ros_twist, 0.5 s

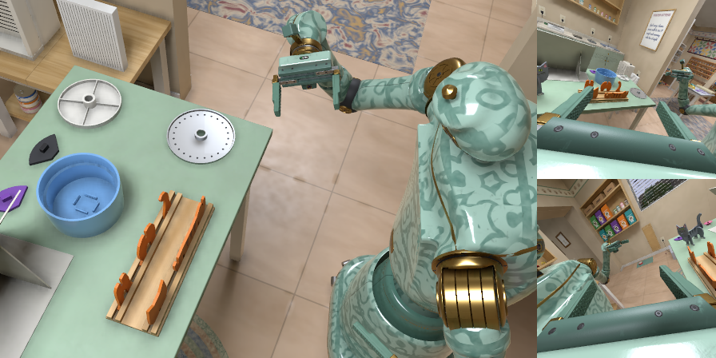R 425 -112 315, -11 99 -7, 95 8 -32, 110. L 334 367 288, 74 -67 -7, -66 -74 13, 110. Base. Camera 478 595 1112, 0 -54 -84, -99 -13 9

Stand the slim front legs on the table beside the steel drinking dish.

right_twist: {linear: {x: 0.000, y: 0.001, z: 0.001}, angular: {x: 0.00, y: 0.00, z: 0.00}}
right_gripper: {position: 0.110}
left_twist: {linear: {x: 0.000, y: 0.000, z: 0.000}, angular: {x: 0.00, y: 0.00, z: 0.00}}
left_gripper: {position: 0.110}
cmd_vel: {linear: {x: 0.117, y: 0.084}, angular: {z: 0.341}}
